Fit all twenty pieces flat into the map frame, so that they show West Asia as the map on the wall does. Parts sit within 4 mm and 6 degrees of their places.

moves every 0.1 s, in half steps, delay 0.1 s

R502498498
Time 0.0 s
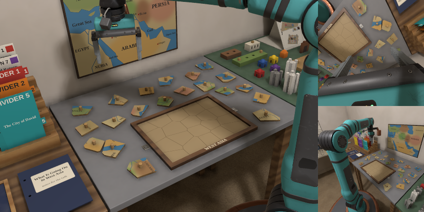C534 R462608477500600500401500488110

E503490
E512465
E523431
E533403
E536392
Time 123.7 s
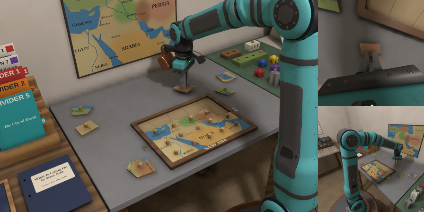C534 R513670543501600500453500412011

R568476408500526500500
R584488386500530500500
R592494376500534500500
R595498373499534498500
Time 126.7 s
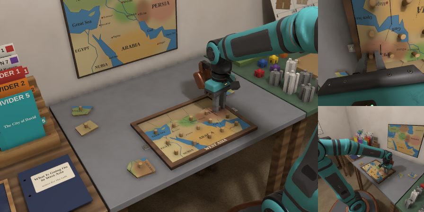C534 R543675504500600500423500436023

R500486497500500500506
R500468497
R502454507500494500500
R509452523500484500500
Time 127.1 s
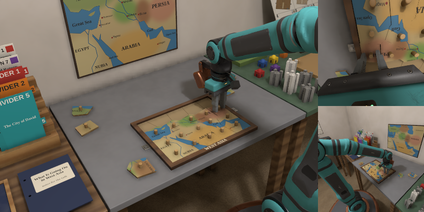C534 R543673503500600500423500436029

R519464555500464500500
R531478592500440500500
R542490624500420500500
R547494642500408500500
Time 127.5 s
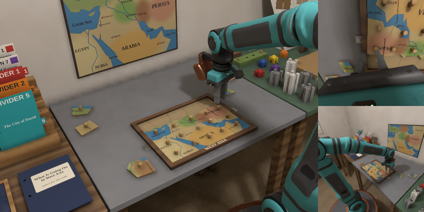C534 R545667510500600500434500425029

R548500639500410500500
R543508620502420499500
R534514592502438499500
R524514560502458500500
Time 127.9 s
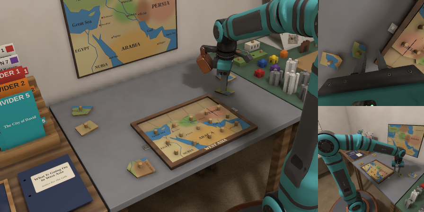C534 R552667531500600499475499403029

R514512536502474500500
R506510517
hold
hold
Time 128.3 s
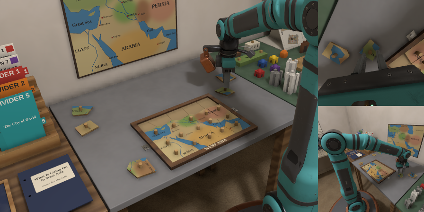C534 R555670539500600500494500400029

R500500498500500500500
hold
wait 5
R498512498
R498526500
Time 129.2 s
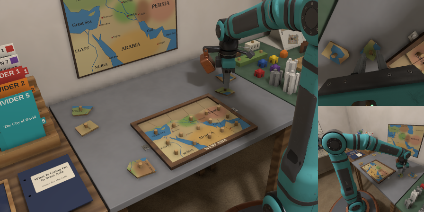C534 R555670540500600500495500400029

R498534500
R498530500
hold
hold
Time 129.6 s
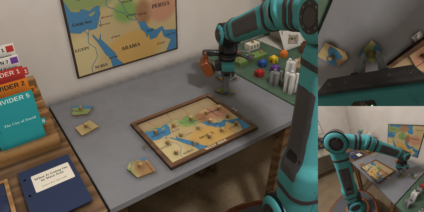C534 R554675540500600500495500400029

hold
R502498498500500500472
hold
hold
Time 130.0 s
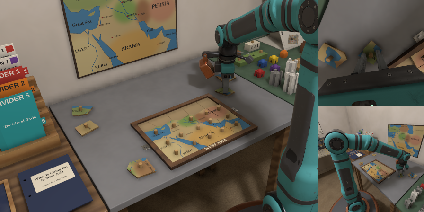C534 R554676540500600500495500400023

R500498500
hold
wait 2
R500472498
R500446496500502500500
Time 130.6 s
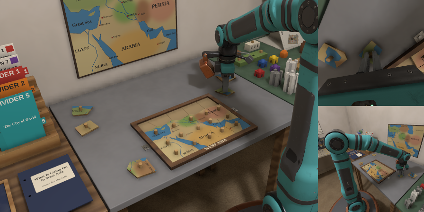C534 R554676540500600500495500400010

R489434491500512500500
R477440479500528500500
R451460463500558500500
R430476447500584500500
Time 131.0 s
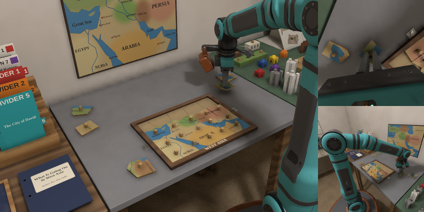C534 R553668539500600500490500401010

R413490434500604500500
R405496429500612500500
R402498427501616502500
R401498424501616502500
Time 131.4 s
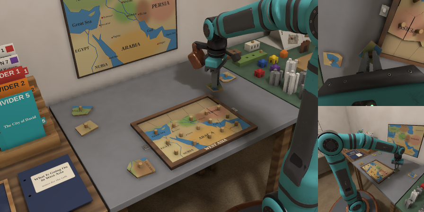C534 R541665531501600500444500417010

R402498424501618501500
R401498425499618502500
R402498425499618502500
R402498425499618502500
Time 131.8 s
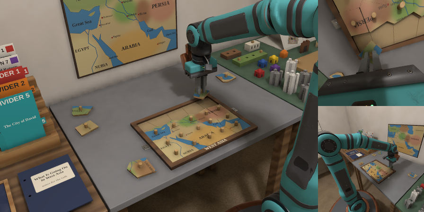C534 R526665519501600500406501465010

R403498426500618502500
R403498426500618502500
R402498425500618502500
R402498426498618501500
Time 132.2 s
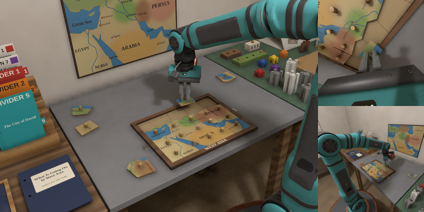C534 R510665508500600500404500527010

R401498425498618501500
R402498426498618501500
R401496426499618501500
R404498428499614502500
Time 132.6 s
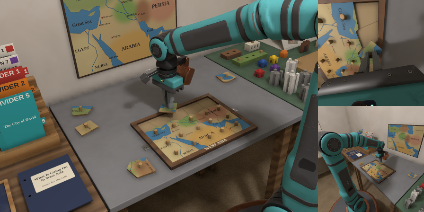C534 R495666497500600500439500579010

R415510435499602502500
R431520445499586502500
R451524461500562500500
R470520475500540500500
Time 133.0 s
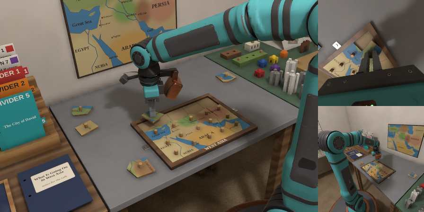C534 R481667486500600500491500600010

R484518488
R494514494
hold
hold
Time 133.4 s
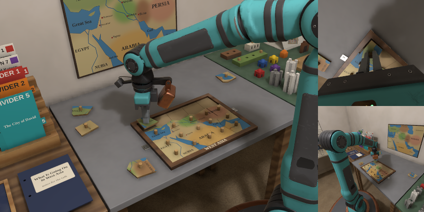C534 R477670483500600500508500600010

hold
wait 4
R504496500
hold
hold
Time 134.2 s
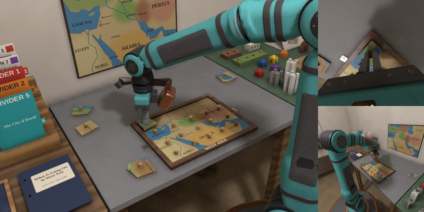C534 R477671483500600500508500600010

hold
R502498498
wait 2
R502502498
R500506498
R500512498
R500516498
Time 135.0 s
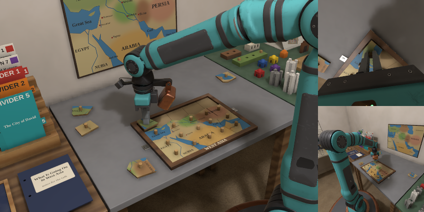C534 R477671483500600500508500600010

R500516498
R500512498
R500506498
hold
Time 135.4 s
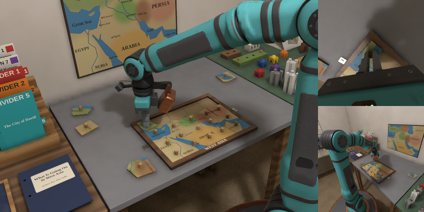C534 R477674483500600500508500600010

hold
R500500498500502500512
hold
hold
